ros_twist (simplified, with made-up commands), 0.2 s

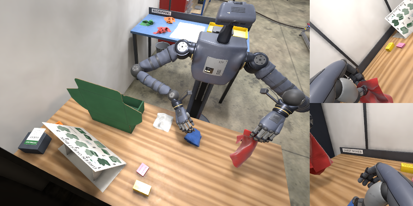R 468 -46 171, 9 71 -69, 97 8 21, 35, tips 15 22 124, 21 72 126, 4 72 126, -13 73 122, -28 74 109. L 535 214 336, 22 -13 -97, -83 49 -26, 0, tips 16 -41 123, 21 -55 125, 4 -56 124, -13 -52 122, -28 -53 110. Base. Camera 1003 -134 962, -62 -18 -76, -30 95 2

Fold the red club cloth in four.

right_twist: {linear: {x: 0.000, y: 0.000, z: 0.000}, angular: {x: 0.00, y: 0.00, z: 0.00}}
right_gripper: {position: 0.035}
right_thumb: {thumb_x: 0.000, thumb_y: 0.000, thumb_z: 0.000}
right_index: {index_x: 0.000, index_y: 0.000, index_z: 0.000}
right_middle: {middle_x: 0.000, middle_y: 0.000, middle_z: 0.000}
right_ring: {ring_x: 0.000, ring_y: 0.000, ring_z: 0.000}
right_little: {little_x: 0.000, little_y: 0.000, little_z: 0.000}
left_twist: {linear: {x: -0.016, y: 0.001, z: 0.014}, angular: {x: 0.00, y: 0.00, z: 0.00}}
left_gripper: {position: 0.000}
left_thumb: {thumb_x: 0.000, thumb_y: 0.000, thumb_z: 0.000}
left_index: {index_x: 0.000, index_y: 0.000, index_z: 0.000}
left_middle: {middle_x: 0.000, middle_y: 0.000, middle_z: 0.000}
left_ring: {ring_x: 0.000, ring_y: 0.000, ring_z: 0.000}
left_little: {little_x: 0.000, little_y: 0.000, little_z: 0.000}
cmd_vel: {linear: {x: 0.000, y: 0.000}, angular: {z: 0.00}}
